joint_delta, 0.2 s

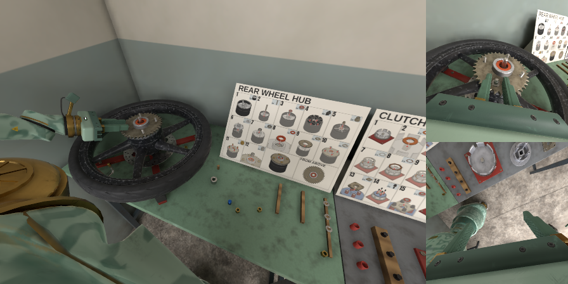R joints 30 137 -22 114 160 -93 29, 313 -477 341, 1 1 -100, 1 -100 -1, 110. L joints 73 122 -103 105 6 40 -132, 336 572 166, 87 -27 -42, -31 -95 -1, 24. Torso joints 293. Base. Head 35 45. Camera 151 47 531, 58 41 -71, 57 -82 0

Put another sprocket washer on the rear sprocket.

L494504510505498499507508 B500500500 E499500
